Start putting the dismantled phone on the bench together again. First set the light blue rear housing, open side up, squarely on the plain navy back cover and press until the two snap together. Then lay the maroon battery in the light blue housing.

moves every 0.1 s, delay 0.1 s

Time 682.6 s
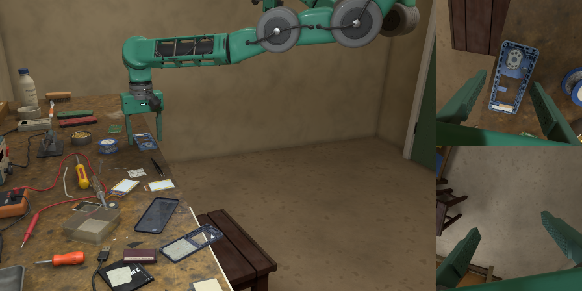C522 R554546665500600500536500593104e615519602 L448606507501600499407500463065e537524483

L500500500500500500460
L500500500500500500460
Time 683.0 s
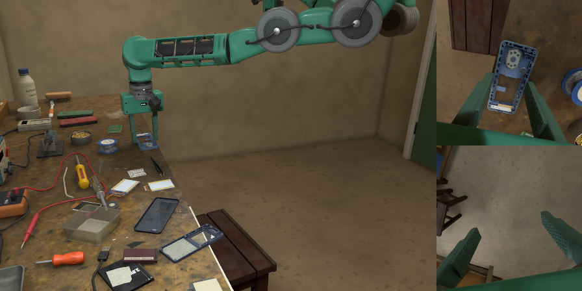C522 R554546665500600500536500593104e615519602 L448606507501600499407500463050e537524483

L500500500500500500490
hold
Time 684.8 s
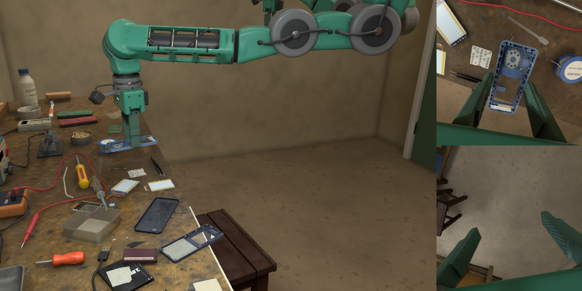C522 R554546665500600500536500593104e615519602 L447593467500600500464500593050e542524467

L499501465500537500500e500502487
L499501466500537500500
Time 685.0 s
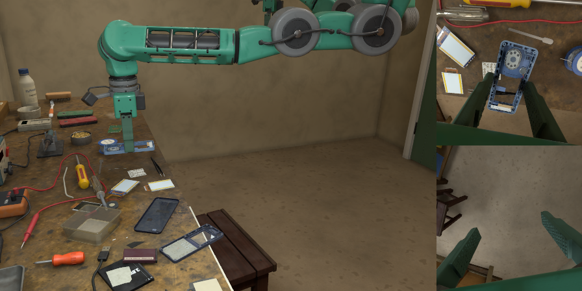C522 R554546665500600500536500593104e615519602 L447594462500600500482500598050e542524466

L499500466500537500500
L499501465500536500500
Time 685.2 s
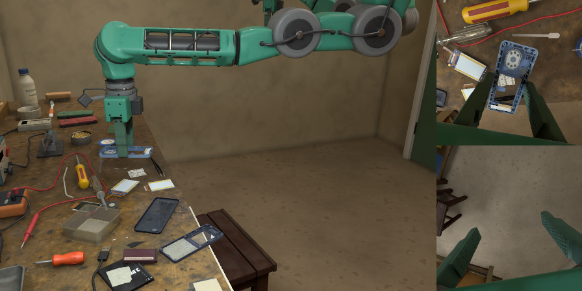C522 R554546665500600500536500593104e615519602 L447594453500600500515500599050e541523462

L500501466500536500500
L499501465500536500500
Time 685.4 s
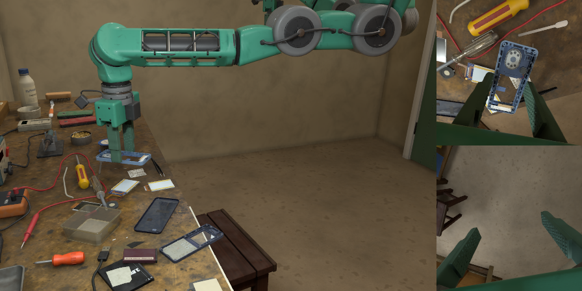C522 R554546665500600500536500593104e615519602 L447594446500600500538500592050e540522459

L499501466500537500500
L499501465500537500500
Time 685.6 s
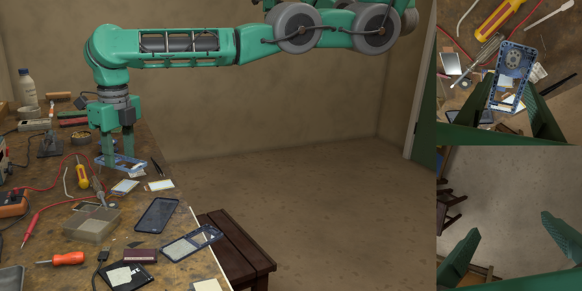C522 R554546665500600500536500593104e615519602 L447594439500600500560500580050e539520457

L499500465500536500500
L500501466500536500500
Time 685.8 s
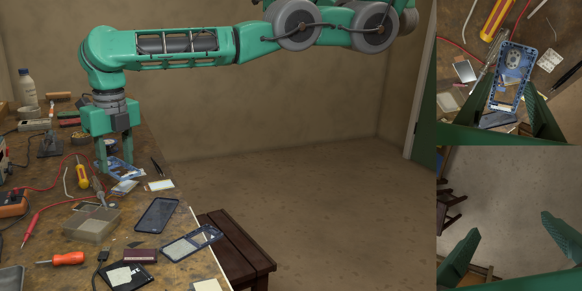C522 R554546665500600500536500593104e615519602 L447594434500600500575500567050e539519455

L499501466500536501500
L499501465500537500500
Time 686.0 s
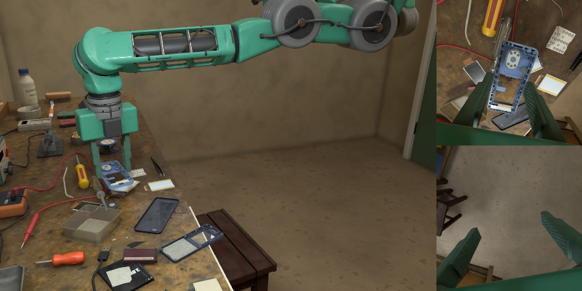C522 R554546665500600500536500593104e615519602 L447595425500600500591500540050e537517451

L499500466499536500500
L499500468500534500500
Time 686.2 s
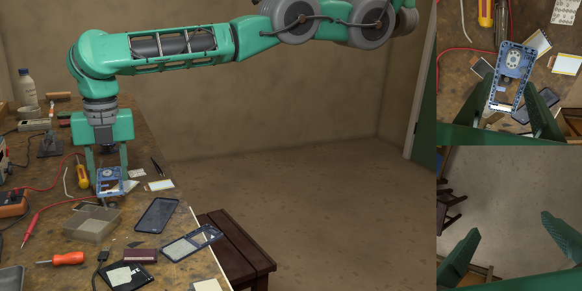C522 R554546665500600500536500593104e615519602 L446595418500600500599500517050e535514447

L500501472500530500500
L500501478500524500500
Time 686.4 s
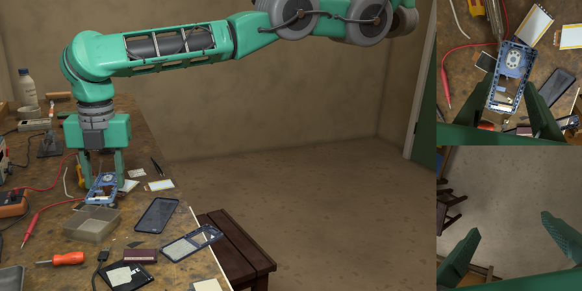C522 R554546665500600500536500593104e615519602 L447595412500600500600500495050e533512444

L499500485499516500500
L500500493500508500500
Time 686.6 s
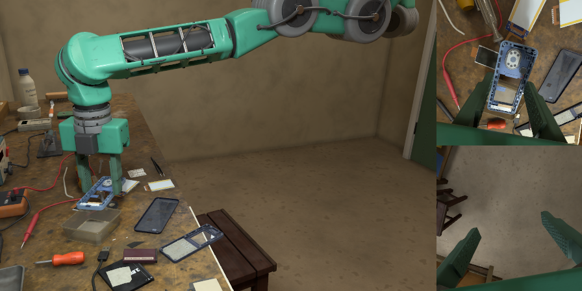C522 R554546665500600500536500593104e615519602 L446595410500600500599500484050e533511443

hold
hold
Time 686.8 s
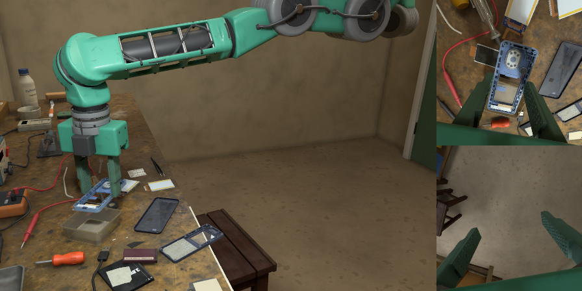C522 R554546665500600500536500593104e615519602 L446595408500600500598500480050e532511442

hold
L513502500e515513504
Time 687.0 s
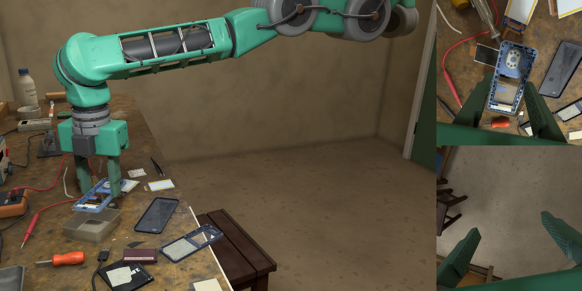C522 R554546665500600500536500593104e615519602 L447595408500600500598500480050e532511442

L528503500
L542505501500499500500
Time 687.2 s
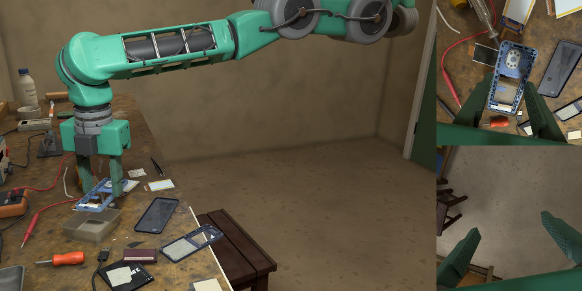C522 R554546665500600500536500593104e615519602 L451595408500600500598500480050e538515443

L546505501501499500500
L543506501501499499500
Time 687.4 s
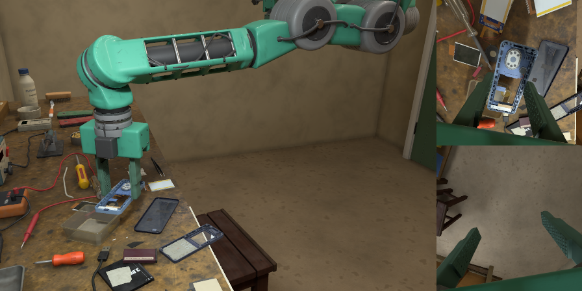C522 R554546665500600500536500593104e615519602 L460596409499600500598501481050e547520446

L538511500
L527516500500499499500
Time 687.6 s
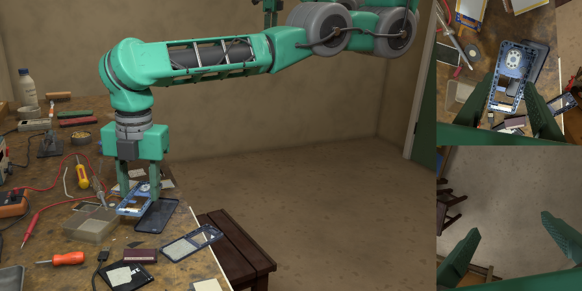C522 R554546665500600500536500593104e615519602 L468598409500600501598500481050e553522448

L516519500
L506515500
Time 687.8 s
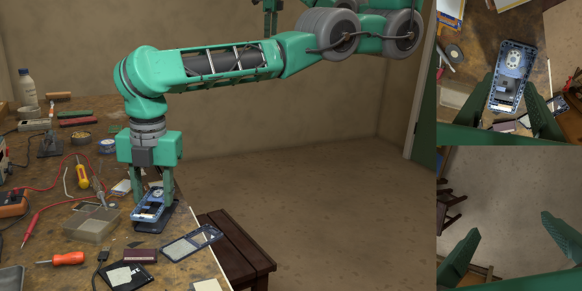C522 R554546665500600500536500593104e615519602 L472601409500600501598500482050e555523448

hold
hold
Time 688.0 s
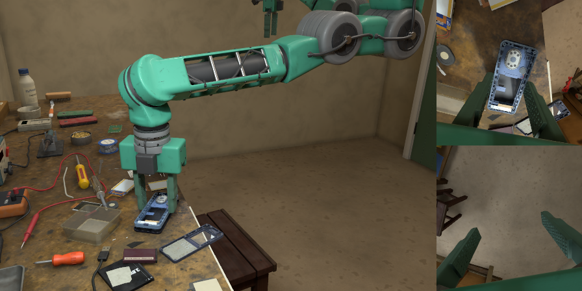C522 R554546665500600500536500593104e615519602 L473604409500600501598500482050e557525448

hold
hold
L500501500
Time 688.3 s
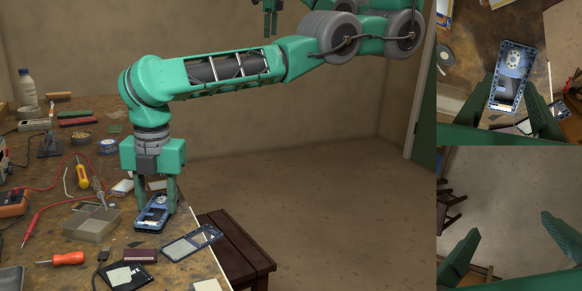C522 R554546665500600500536500593104e615519602 L472604409500600501598500482050e557525448

L500502500e501504500
Re500499500 L501503500e501508500
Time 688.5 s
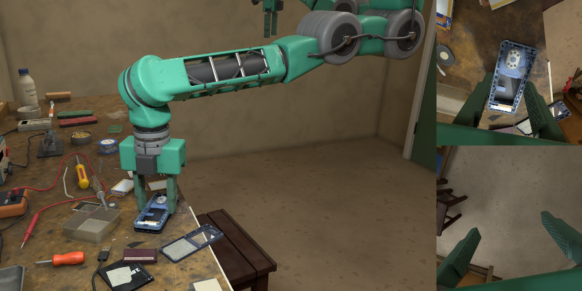C522 R554546665500600500536500593104e615519602 L472604409500600501598500482050e557525448

L501503500
L500503500
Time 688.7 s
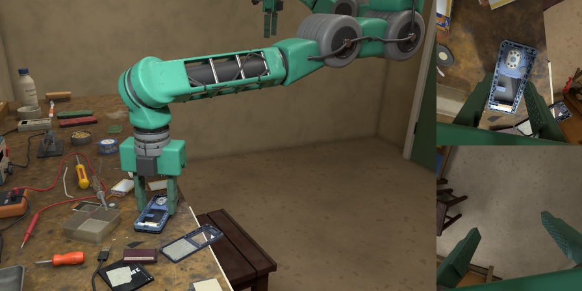C522 R554546665500600500536500593104e615519602 L473605409500600501598500482050e557527449

L500503500
L501505500
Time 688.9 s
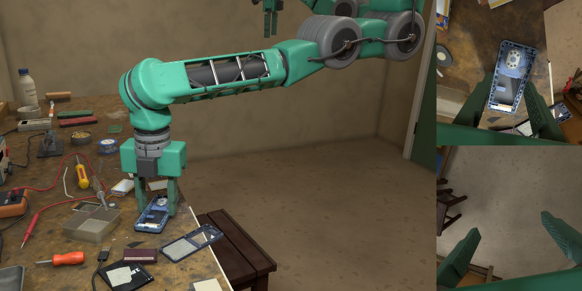C522 R554546665500600500536500593104e615519602 L472605409500600501598500482050e557527449

L503507501
L505510502500500499500
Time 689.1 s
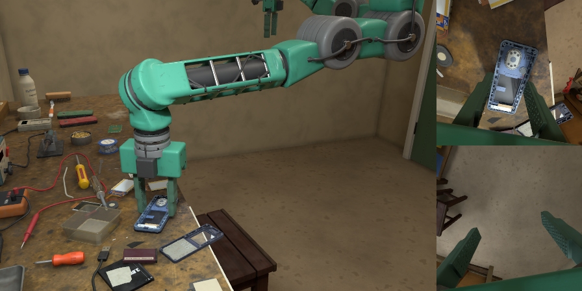C522 R554546665500600500536500593104e615519602 L472605409500600501598501482050e557527449

L506513502500500498500
L507516503
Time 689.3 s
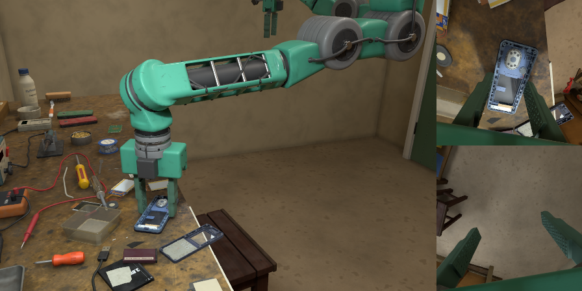C522 R554546665500600500536500593104e615519602 L473606409500600501598500482050e557528449

L509519504501500498500
L510522505
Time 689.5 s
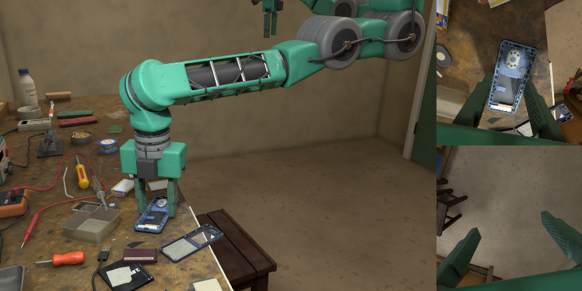C522 R554546665500600500536500593104e615519602 L472606409500600501598500482050e557528449

L512525506501500497500
L513528506
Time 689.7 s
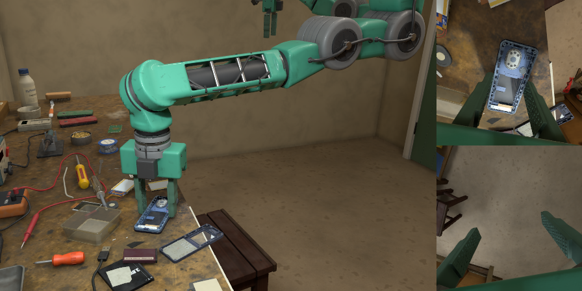C522 R554547664500600500536500593104e615519602 L472606409500600501598500482050e558528449

L515530507
L515531507502500497500
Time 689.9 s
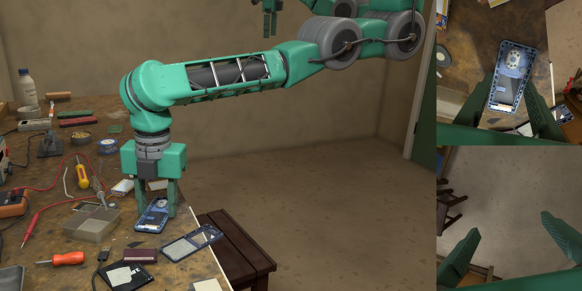C522 R553547664500600500536500593104e615519602 L472606409500600501598500482050e558528449

hold
hold
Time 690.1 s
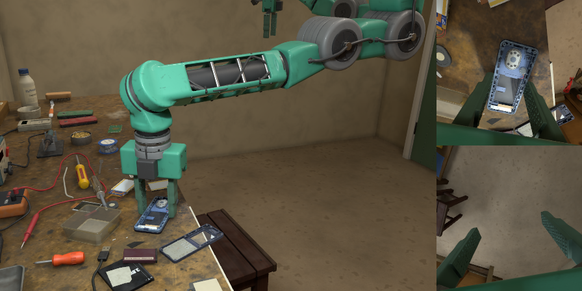C522 R553547664500600500536500593104e615519602 L472606409500600501598500482050e558528449

L513525506
L510520505501500497500
L508514504501500498500
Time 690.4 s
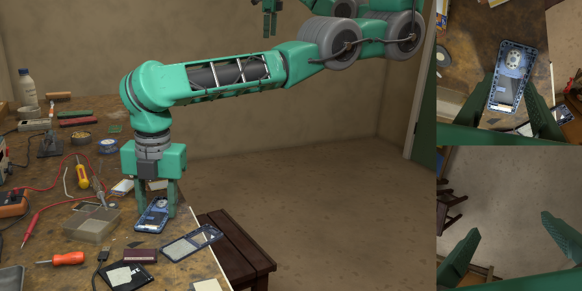C522 R553547664500600500536500593104e615519602 L472606409500600501598501482050e558528449

L505509503
L503503501500500499500
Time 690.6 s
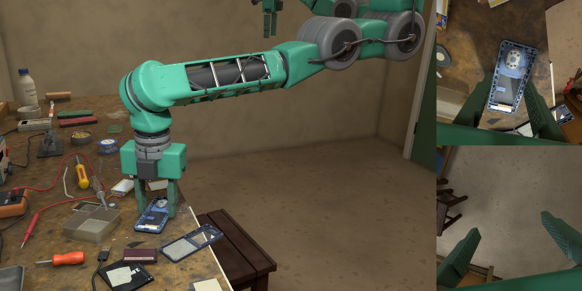C522 R554547665500600500536500593104e615519602 L472606409500600501598500482050e557528449

L501499500
L500496500
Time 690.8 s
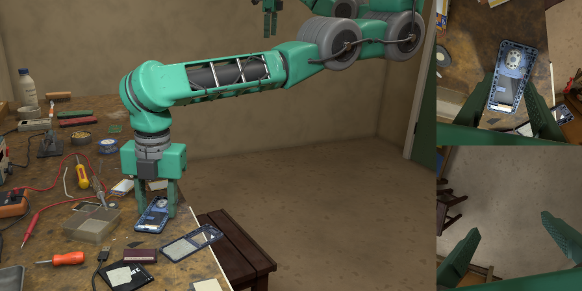C522 R554546665500600500536500593104e615519602 L473606409500600501598500482050e557528449

L499494500500500500500
L499494500
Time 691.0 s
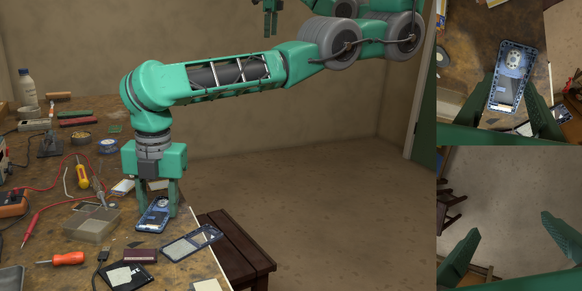C522 R554546665500600500536500593104e615519602 L473605409501600501598500482050e557528449

L500497500
hold
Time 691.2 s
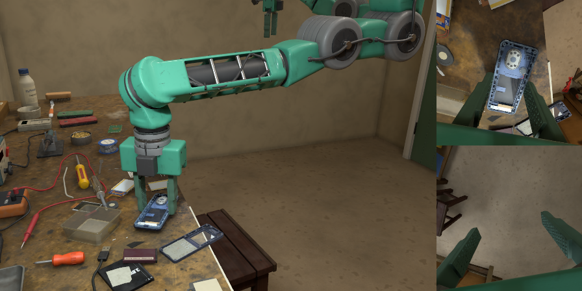C522 R554546665500600500536500593104e615519602 L473604409500600501598500482050e557527449

hold
L500500500
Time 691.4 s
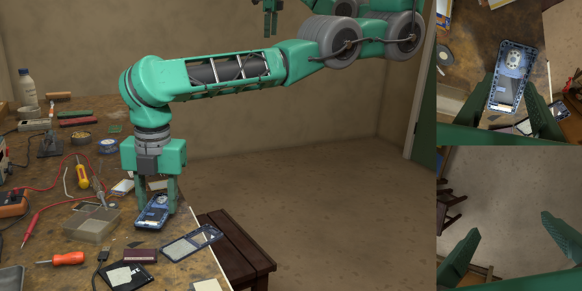C522 R554546665500600500536500593104e615519602 L473604409500600501598500482050e557527449

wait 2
L500502500
L500505500
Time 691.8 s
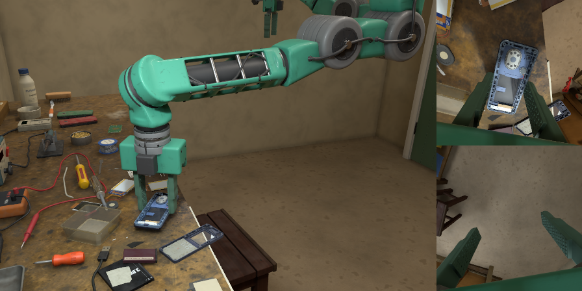C522 R554546665500600500536500593104e615519602 L473604409500600501598500482050e557527449

L500505500
L500504500500500500510
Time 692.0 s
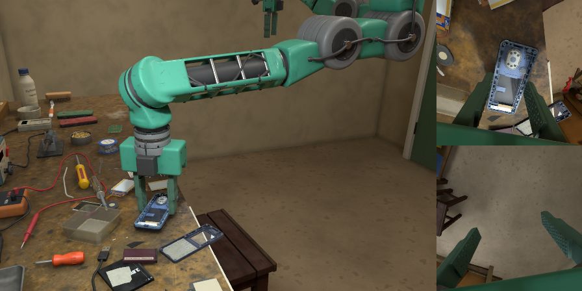C522 R554546665500600500536500593104e615519602 L473605409500600501598500482050e557528449

L500502500500500500505
L500501500
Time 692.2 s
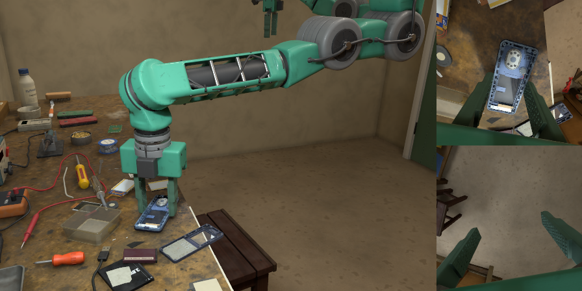C522 R554546665500600500536500593104e615519602 L473605409500600501598500482050e557528449

hold
hold
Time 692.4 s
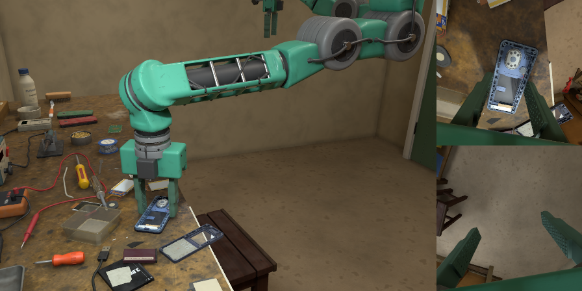C522 R554546665500600500536500593104e615519602 L473606409500600501598500482055e557528449

L500498500
L500493500
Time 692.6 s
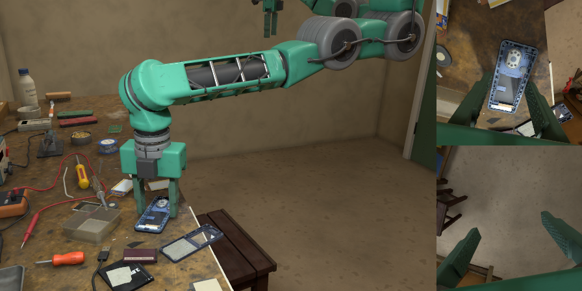C522 R554546665500600500536500593104e615519602 L473606409500600501598500482055e557528449

L500481499500498500500
L499473496500494500490
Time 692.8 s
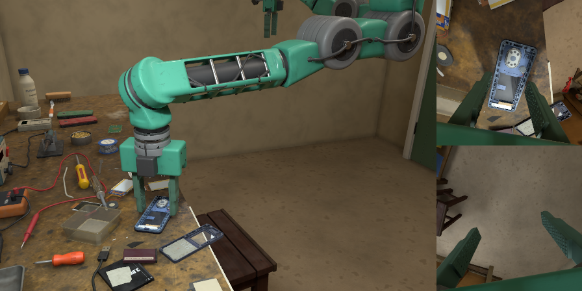C522 R554546665500600500536500593104e615519602 L473604409500600501598500482055e557527449

L498478490500482500500
L498492484500470500500
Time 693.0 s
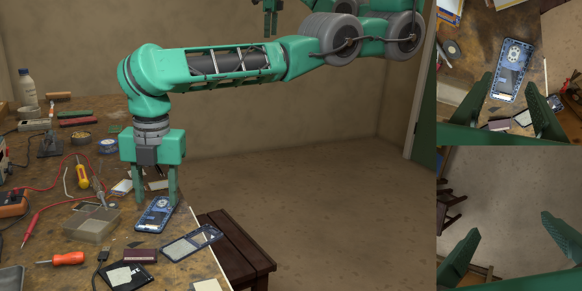C522 R554546665500600500536500593104e615519602 L472597407500600501600500492054e557525448

L498500481500462500500
L498501480500461500500
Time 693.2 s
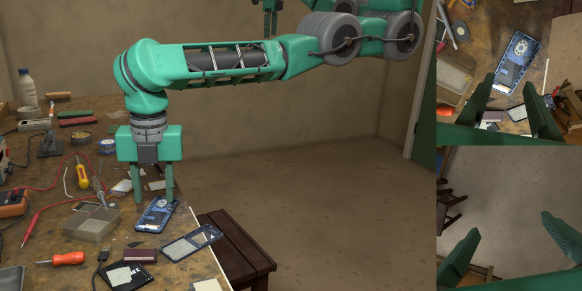C522 R554546665500600500536500593104e615519602 L472597403500600501598500518045e556526446

L497501480500462500500
L497501479499462500500
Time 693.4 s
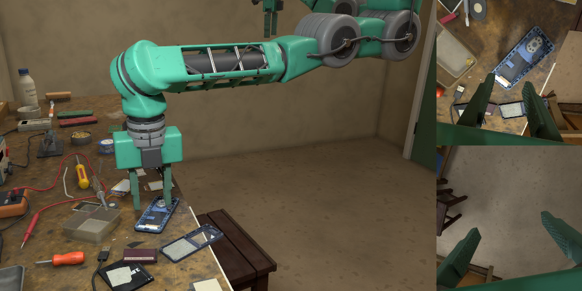C522 R554546665500600500536500593104e615519602 L471597399500600501590500544045e554526444

L498501480499462500500
L498501480500461500500
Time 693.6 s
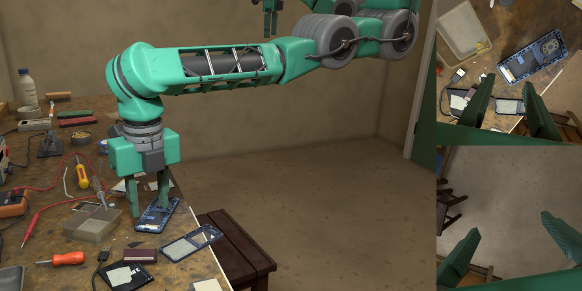C522 R554546665500600500536500593104e615519602 L471597395500600500575500566045e553527442

L498501480500461500500
L497500479500462500500
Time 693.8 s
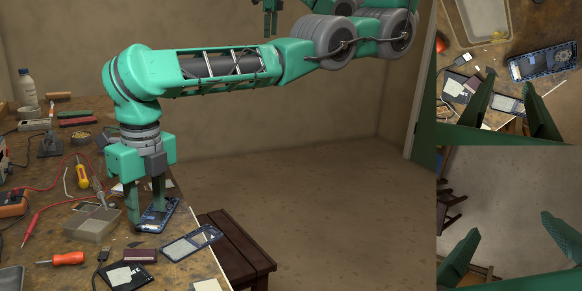C522 R554546665500600500536500593104e615519602 L471598391500600501555499584045e551527440

L497500480499462500500
L498501480499462500500
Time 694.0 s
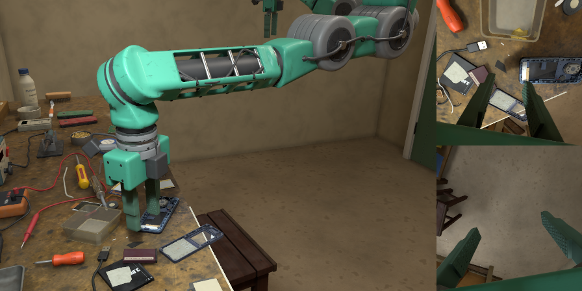C522 R554546665500600500536500593104e615519602 L470598387500600500531500595045e550526438

L498501481499463500500
L498501482500467500500
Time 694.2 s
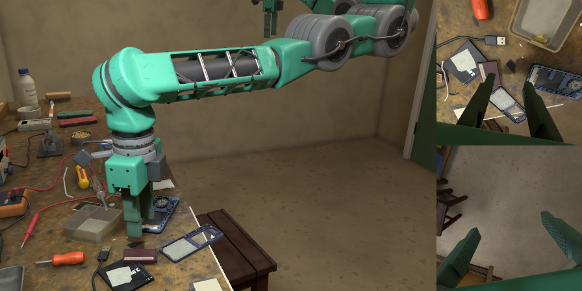C522 R554546665500600500536500593104e615519602 L470598383500600500506500600045e548526435

L497505482500477500500
L498509483500488500500
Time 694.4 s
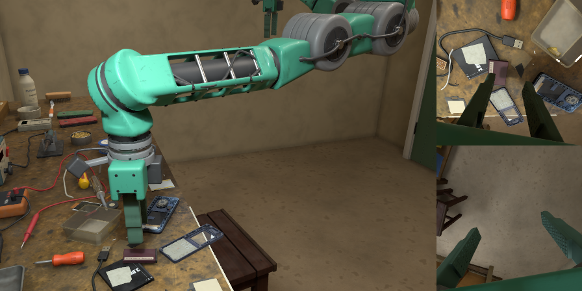C522 R554546665500600500536500593104e615519602 L469598380500600500487500599045e546525433

L499508489
hold
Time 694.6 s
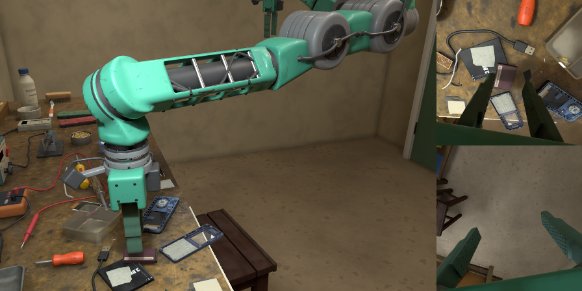C522 R554546665500600500536500593104e615519602 L469600377500600500484500599045e545524431

hold
hold
L501502500498500502500e506501504
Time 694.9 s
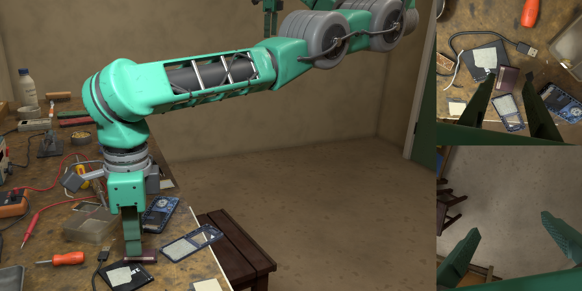C522 R554546665500600500536500593104e615519602 L469600377500600500484500599045e545524431

L502504499496499504500
L504506499495499506500
